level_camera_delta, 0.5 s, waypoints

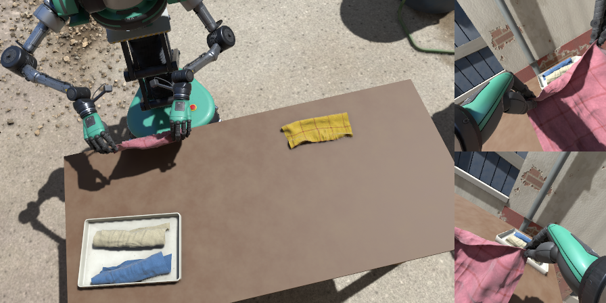R -486 1153 561, 35 83 -44, 25 -54 -80, 0, tips 15 42 126, 22 53 126, 4 47 126, -13 47 122, -28 49 109. L -276 1196 618, -15 83 -54, -8 53 84, 0, tips 15 -38 126, 20 -52 126, 4 -51 126, -13 -46 122, -27 -49 109. Base. Camera 2154, -6 91 42, 100 7 0

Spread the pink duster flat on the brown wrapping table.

R509535459499500500500t502519493i499491497m501496498r500501500l500500500 L507531467500500500500t501481493i499511496m500504498l500500500 B500500500
